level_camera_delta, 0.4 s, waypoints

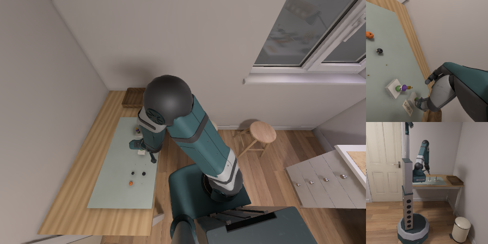R -263 695 309, -10 88 47, -100 -9 -3, 28, tips 15 17 124, 15 77 125, 6 43 74. Base. Camera 892, 0 83 56, 100 0 0

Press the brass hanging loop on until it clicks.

R524475488487512500501t500500500i500500500m500500499 B500500500
